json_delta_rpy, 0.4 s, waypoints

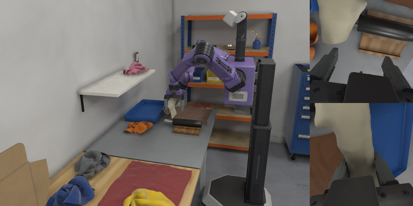R 485 23 134, 50 1 -86, 86 0 50, 52. L 430 206 152, 0 0 -100, -100 -1 0, 94. Base. Camera 57 1772 732, 29 -90 -32, -95 -30 -3

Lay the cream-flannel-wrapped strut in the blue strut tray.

{"right": {"position": {"x": 37.7, "y": -45.2, "z": 3.6}, "rotation": {"roll": 0.1, "pitch": -3.7, "yaw": -0.6}, "grip": 0.46}, "left": {"position": {"x": -0.6, "y": -0.1, "z": 0.3}}, "base": {"forward": 0.2, "left": 0.0, "turn_left": 0.0}}
